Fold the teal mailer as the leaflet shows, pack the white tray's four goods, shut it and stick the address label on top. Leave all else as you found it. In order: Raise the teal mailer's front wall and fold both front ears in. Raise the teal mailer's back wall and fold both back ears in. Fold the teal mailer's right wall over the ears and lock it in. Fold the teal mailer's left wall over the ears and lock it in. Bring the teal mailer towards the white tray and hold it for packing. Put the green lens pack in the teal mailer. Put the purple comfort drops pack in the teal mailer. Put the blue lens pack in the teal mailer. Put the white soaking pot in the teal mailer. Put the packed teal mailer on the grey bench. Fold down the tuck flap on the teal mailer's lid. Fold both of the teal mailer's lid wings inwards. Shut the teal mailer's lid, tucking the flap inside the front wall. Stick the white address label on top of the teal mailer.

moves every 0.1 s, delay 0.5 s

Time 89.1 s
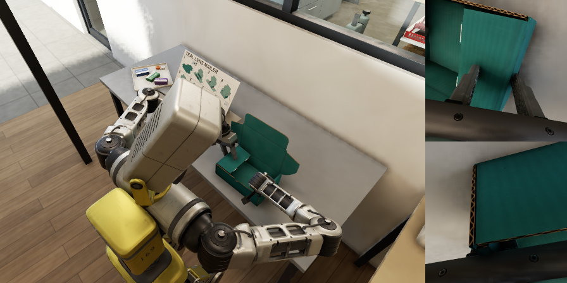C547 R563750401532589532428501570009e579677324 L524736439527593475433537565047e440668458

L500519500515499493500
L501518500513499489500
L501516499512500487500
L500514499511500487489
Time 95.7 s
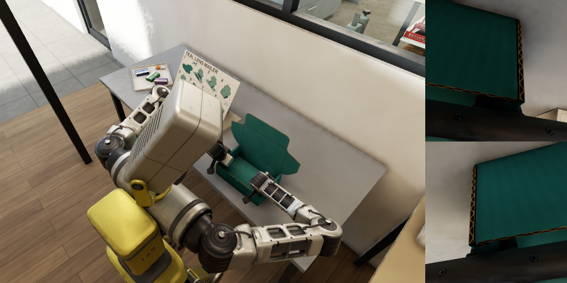C547 R563750401531590531428501570009e579677324 L521750442532589534428500569009e451663455

L497523500
L497523501
L497524501
hold
L497523501504499498487
hold
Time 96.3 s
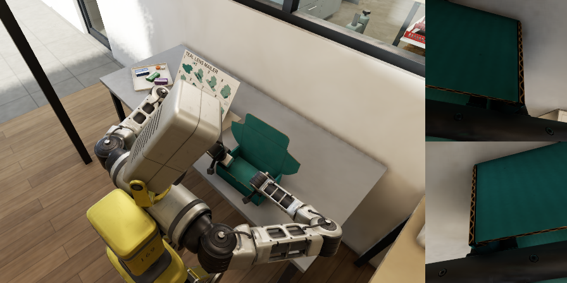C547 R563750401531590531428501570009e579677324 L521750442532589533428501569013e451664455

L498520500
L498516500
L498511500
L498510500
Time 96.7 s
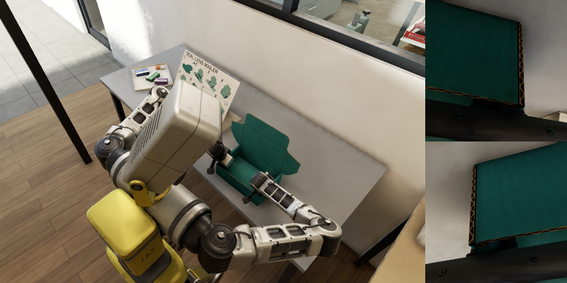C547 R563750401531590531428501570009e579677324 L521751442532589532428501569010e450664455

L499510500504500497500
hold
hold
L499509500503500497515
R499502501501499500500 L499506500
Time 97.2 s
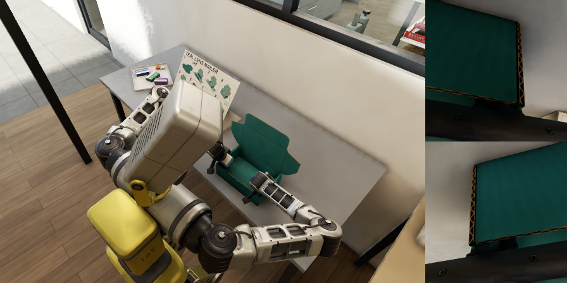C547 R563750401532590531428501570009e579677324 L521750442531589532428500569009e450664455

L497498500e500497500
L497485500
L500466502500500500500
L498453503497500504526
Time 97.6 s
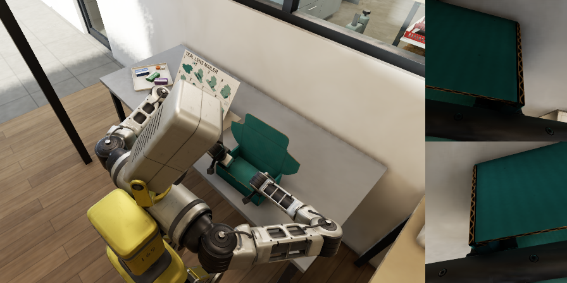C547 R563750401532589532428501570009e579677324 L521750442531589532428500569014e450664455

L491452507496500505500
R499501500 L481458514495499505500e471471504
R498493500 L470467523496499504500e459479506
R494483499 L463474528497499502500e452486505
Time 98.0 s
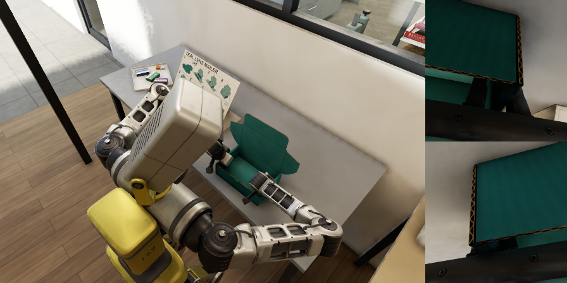C547 R563750401531589532428500569009e579677324 L520745442532589533428500569024e450661455

R483472497 L456480526498499502500
R472467494500499500500 L452484521497499503500
R466466492500498501500 L448489513497499504500
R465466492 L445494506496499504500
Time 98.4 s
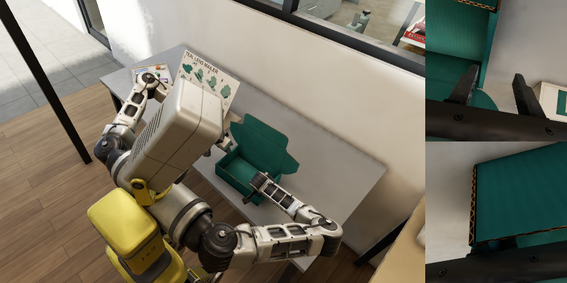C547 R563750401531589532427500569009e579677324 L515726446526593527427500569050e441649456

R466466492500499500500e499484515 L444498499496499505500
R468468493500498500500 L446500494496498505500
R480480496 L458501494497499504500
R493494498 L472502496497499503500
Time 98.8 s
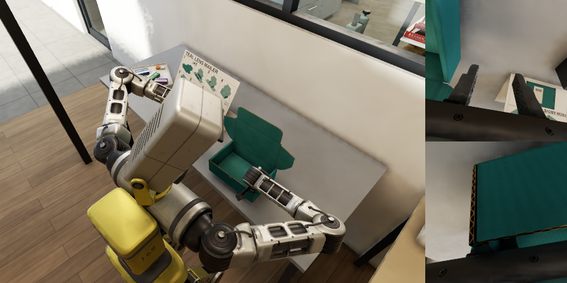C547 R554738399531589533427500568009e579673325 L495717456523594524427500568050e418645457

L487502498
L496501500
L499500500
hold
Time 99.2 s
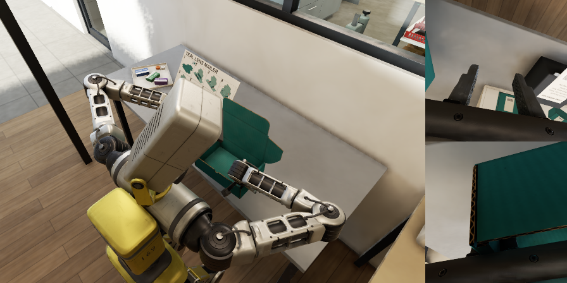C547 R540724396530589534425500566009e579667330 L472716454517597518425500567050e395650453

hold
hold
R500500501501500500500 L500500500
hold
hold
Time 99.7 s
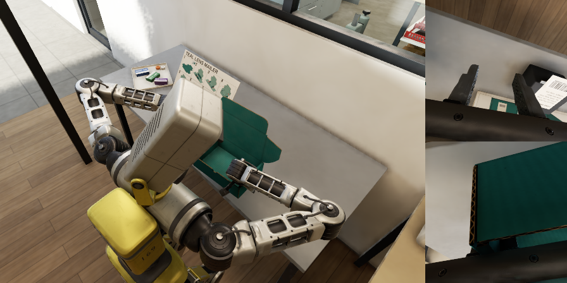C547 R540724395530589534425500566009e579666331 L467717454515598516425500566050e388653450

hold
L499500500 B500500502
B500500508
L500500500 B500500517
B500500526
R499500501 L499500500 B500500535
B500500543
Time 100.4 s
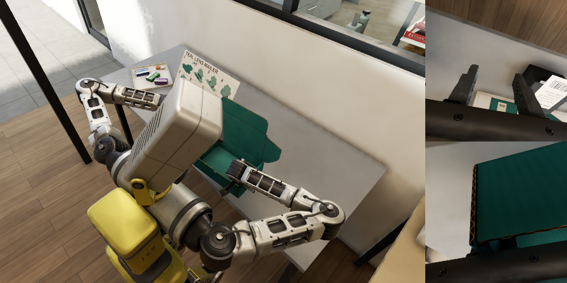C547 R540724395530589534425500566009e579666331 L467716454515598517425500566050e388653450

B499500551
B499500557
B500500564
B500500569
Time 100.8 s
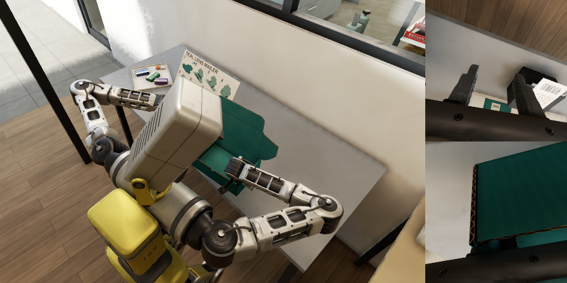C547 R537724399529589535422500563009e579666337 L462716454514598517422500563050e383653446

R499500501 B500500574
L499500500 B499500577
B499500580
B499500582
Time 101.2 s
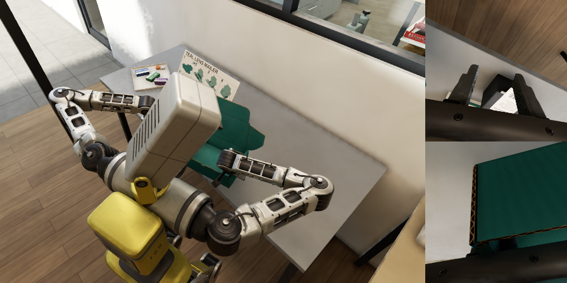C547 R527724410523589539414500551009e577667355 L444716453511598519414500551050e367653434

B500500583
B500500583
B500500582
B499500579
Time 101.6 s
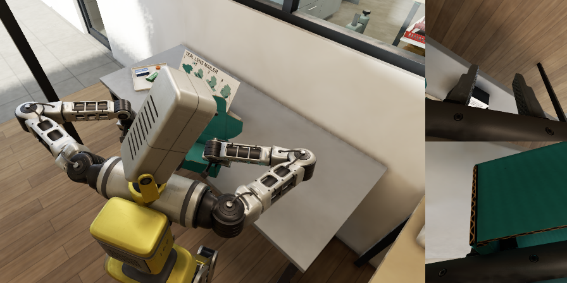C547 R510724424514589543405500531009e571667381 L420716448507598521405500531050e349653412

B499500576
B499500571
B500500566
B500500561
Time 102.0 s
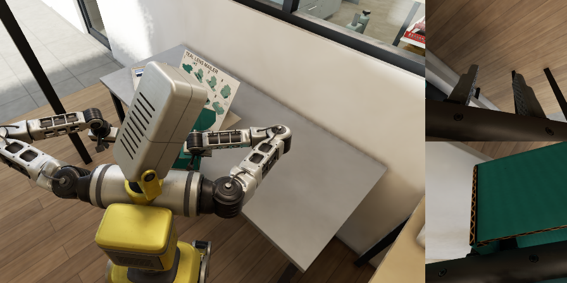C547 R487724434503589545400500507009e557667407 L394716435502598522400500506050e334653383

B500500555
R501500500 B500500547
B500500539
L501500501 B499500530
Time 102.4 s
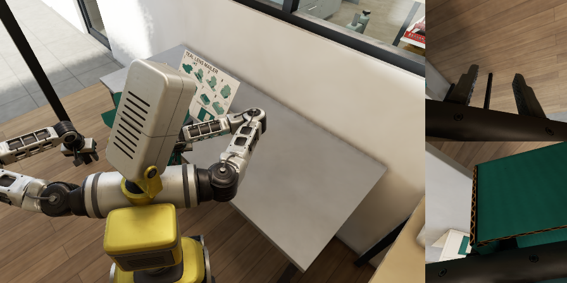C547 R464724438493589545401500484009e539667428 L374716418497598522401500484050e327653353

B499500522
B500500513
R501500500 L500500501
B505500503
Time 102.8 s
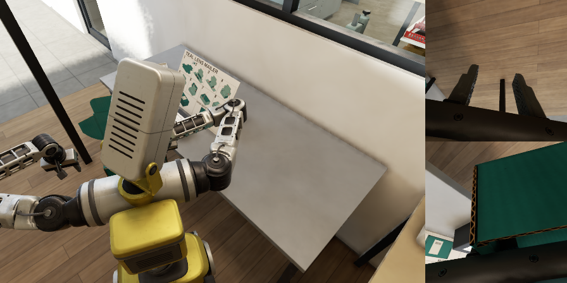C547 R448724438485589543405500468009e523667440 L361716403493598521405500467050e326653331

B512500508
B520500514
R499500501 B528500520
B535501524
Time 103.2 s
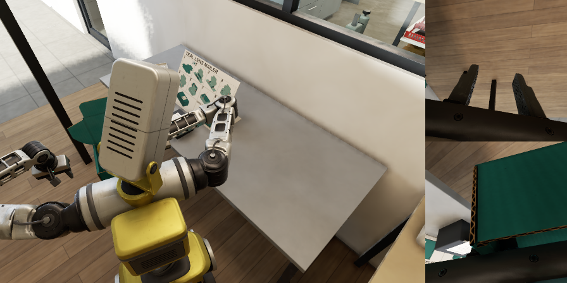C547 R441724437482589542408500461009e515667444 L357716396491598521408500461050e327653322

B541501529
B547502533
R499500500 L500500499 B553502537
Le500497498 B558502541
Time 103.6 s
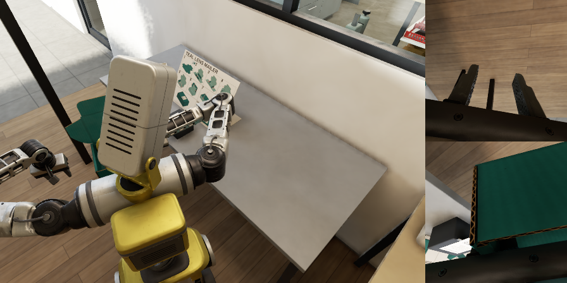C547 R437724440481589542409500459009e512667450 L354716398491597520409500459050e326653324

B562502544
B566503547
B569503548
L499501500 B571503550
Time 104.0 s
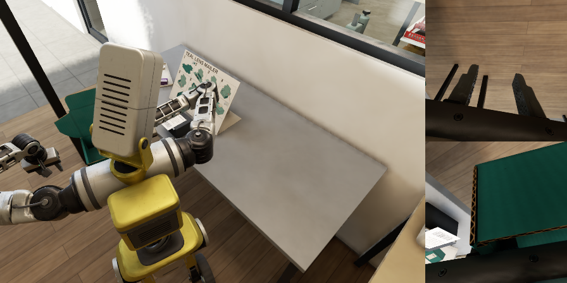C547 R421724454478589540413500451009e495667470 L342716405489597519413500451050e320653328

B572503551
B572504551
B572504551
B571504550
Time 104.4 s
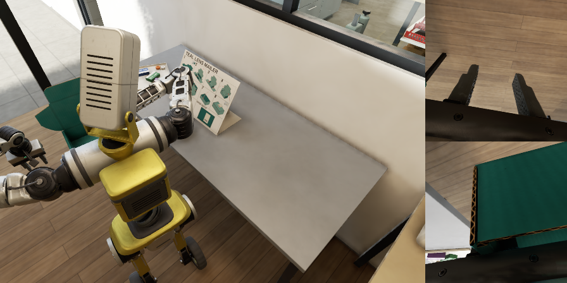C547 R395724472473589537420500440009e465666497 L323716413487597518420500440050e311652334

B569503549
B566503547
B563502544
B559502541
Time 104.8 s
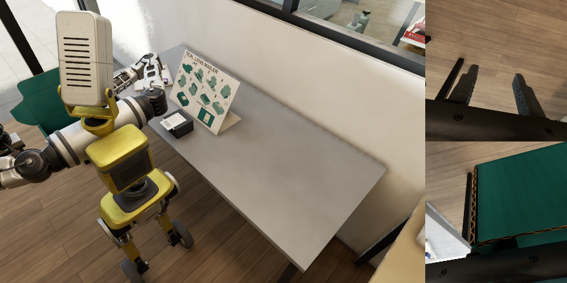C547 R361724489468589532430500429009e427667524 L299716419484598516430500429050e299652340

B554502538
B548502534
B542501530
B536501525
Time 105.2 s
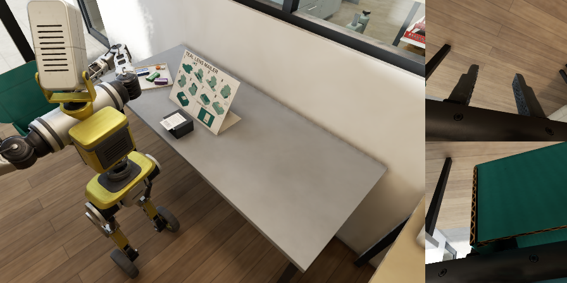C547 R326724499463589527441500419009e386667544 L275716421482598513441500419050e287652343

B529500520
B521500515
R501499500 L501499501 B513500510
B506500505
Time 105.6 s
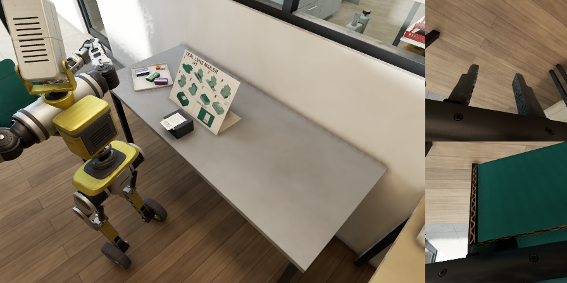C547 R298724504461589522451500413009e352666556 L256717421481598511451500413050e277652344

L500500500
hold
hold
L500500500
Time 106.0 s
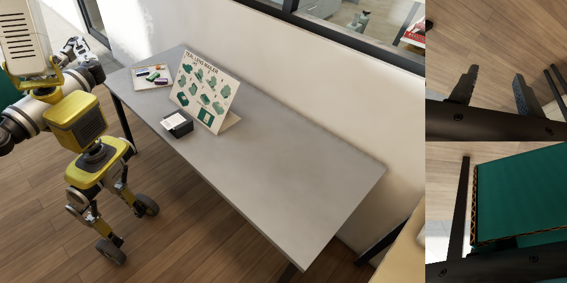C547 R282724506459589520456500410009e333667560 L246717420480598510456500410050e271652345

hold
hold
B500500499
B500500496
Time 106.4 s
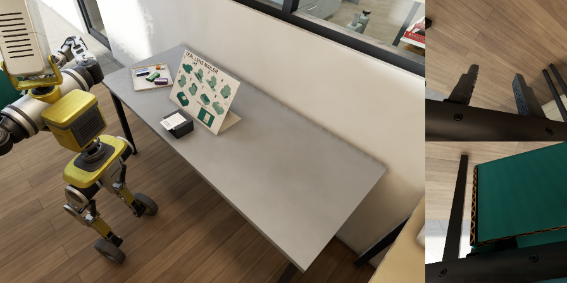C547 R280724506459589520457500410009e331666561 L245716420480598510457500410050e270652345

B501500492
B502500486
B503500481
B503500476
B503500471
L500500501 B504500466
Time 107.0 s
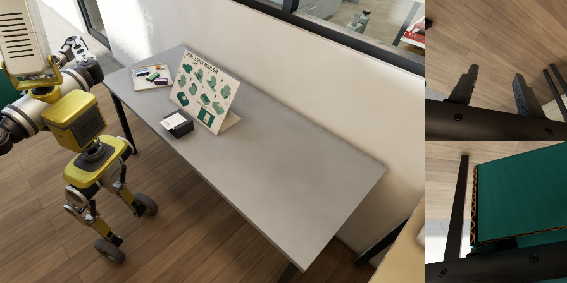C547 R281724506459589520456500410009e332666561 L245716421480598510456500410050e270652345

R501500501 B505500461
B506500457
B506500452
B506499448
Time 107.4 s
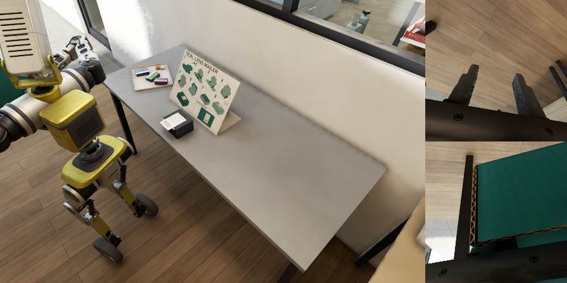C547 R284724511460589522451500413009e337666563 L242716428481598511451500413050e264652351

B507499444
B508499440
B508500436
B508500432
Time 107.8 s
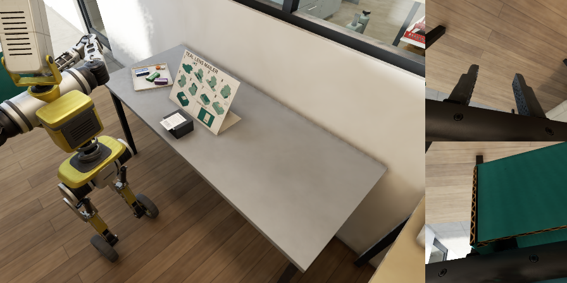C547 R291724521463589527441500419009e349667565 L239716444482598513441500419050e252652363

B509500429
L500500501 B509499427
B510499424
B510499421
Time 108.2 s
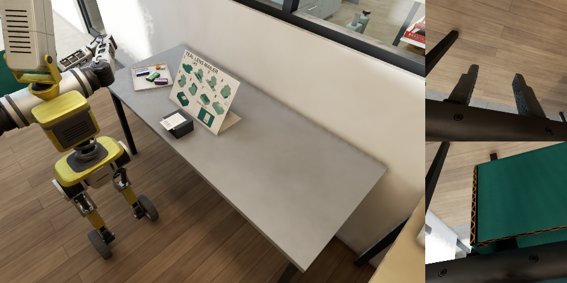C547 R303724533468589533428500431009e368667567 L239716466485598516428500431050e238652383

B510499419
B510499418
B510499416
B511500414
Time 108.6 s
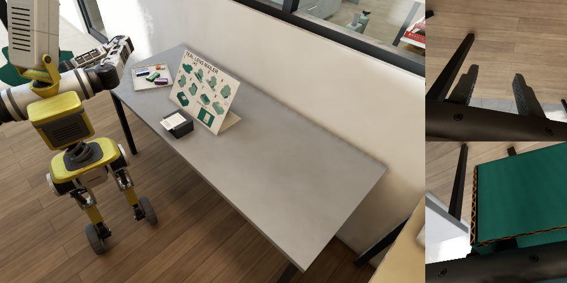C547 R320724545476589539415500448009e390667564 L243717492489598519415500448050e225652412

B511500413
B511499413
B511499413
B511499413
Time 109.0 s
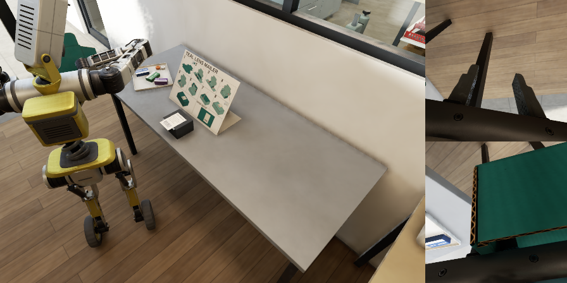C547 R343724553486589543405500470009e415667555 L255716521493598521405500470050e218652447

B511499413
B511499413
B510499413
B510499415
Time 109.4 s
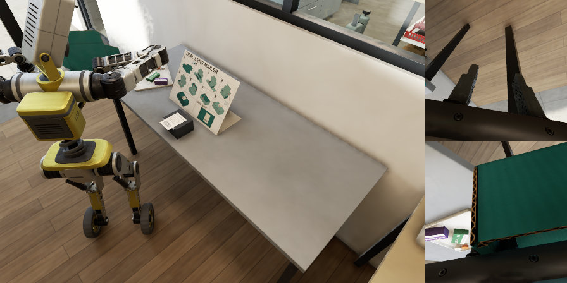C547 R368724556498589545400500496009e438667539 L275717547499598522400500496050e220652485

B510499417
B511499419
B510499420
B510500422
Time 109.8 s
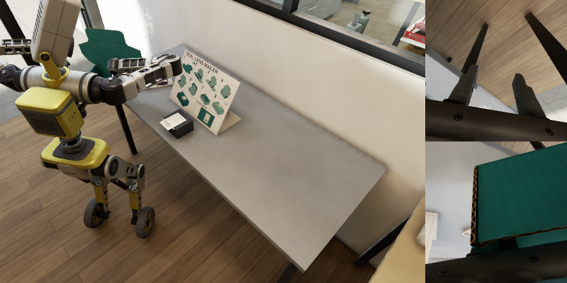C547 R393724552510589544402500522009e456667517 L301716568505598521402500522050e232652522

B509500425
B509499429
B508499432
B508500435
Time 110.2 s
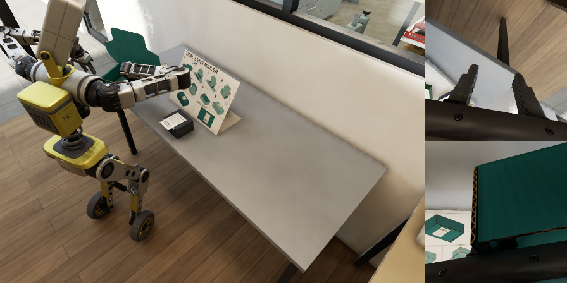C547 R415724542520589541411500545009e468667493 L330716580510598520411500545050e252652553

B508500438
L499500500 B507500442
B507499446
B506499450
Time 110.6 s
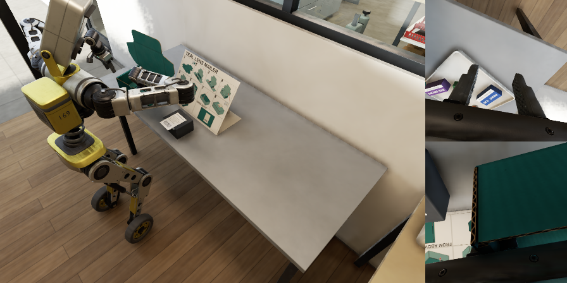C547 R432724529529589535423500564009e473667469 L358716585514598517423500564050e276652576

B506500455
B505500460
B505500464
B504500468
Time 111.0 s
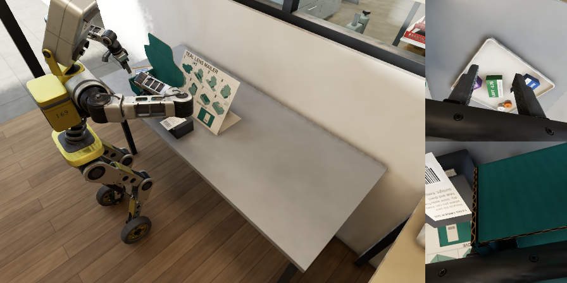C547 R444724516535589529436500577009e473667449 L381717584517598514436500577050e300652591

B503500474
R499499501 L499500500 B502500479
B502500484
L499500501 B502500489
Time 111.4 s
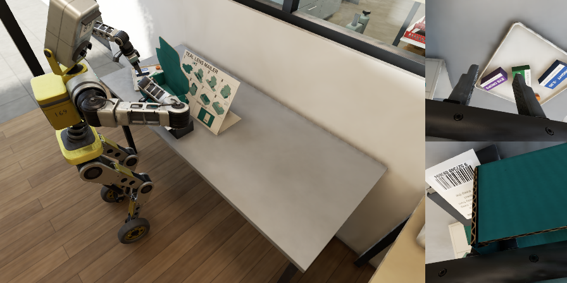C547 R451724505538589524446500584009e471667434 L397716581519598512446500584050e318652599

R500500501 B501500494
hold
hold
hold
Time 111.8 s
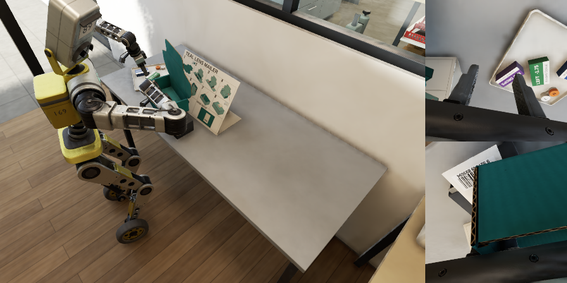C547 R454724498540589521453500588009e468667425 L406716578519598510453500588050e330652602

hold
L499509517498493502514
L498518535496486504500
L497522543495483505500
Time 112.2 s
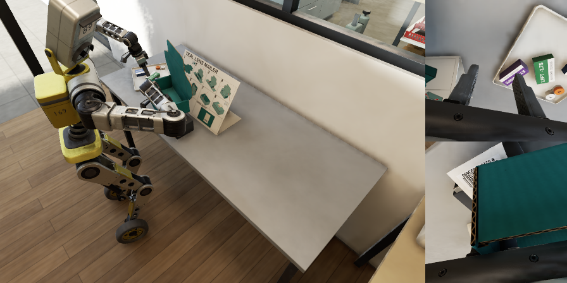C547 R455724497540589521454500589009e468667423 L408716578520598510454500589050e333652603

L497521542496483505500
L497520541496484505500
L497521541496484505500
L497521542496483505500
L498520540496484505500
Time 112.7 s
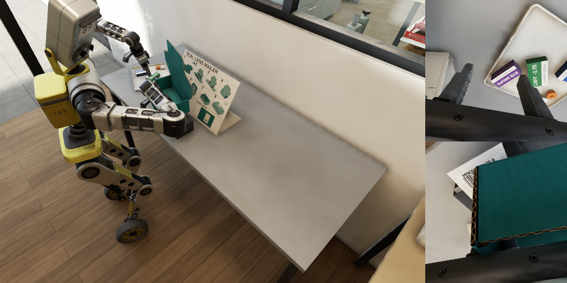C547 R455724497540589521454500589009e468667424 L407720585516598509445501584064e331654603

L498515531497488504500
L499510520498492503500
L500504510499496501500
hold
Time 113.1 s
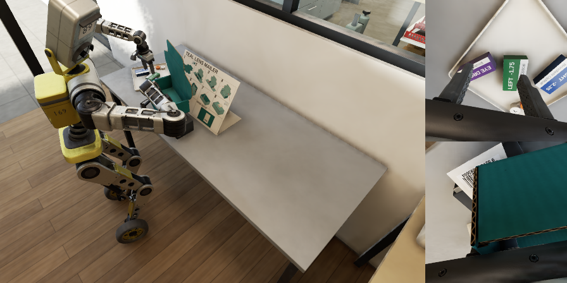C547 R455724497540589521454500589009e468667424 L406729603507600505427502568064e332656603

L500500500
hold
L500502500
L499515499
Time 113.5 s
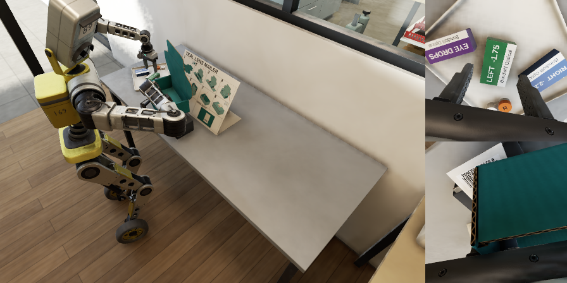C547 R455724497540589521454500589009e468667424 L405736616500600500415500553064e338657604

L499527498
L499530499e506512501
L500524500500499500497e506511501
L500517499
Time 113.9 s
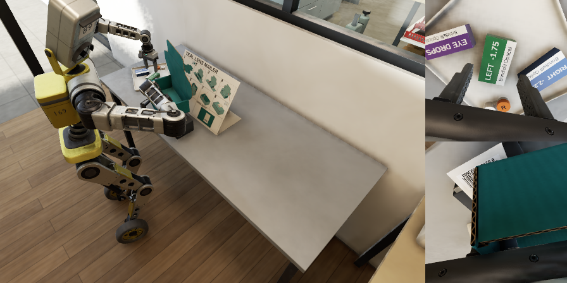C547 R455724497540589521454500589009e468667424 L405736617500600500415500552064e338657604

L501511500500500500497
L500506500
hold
hold
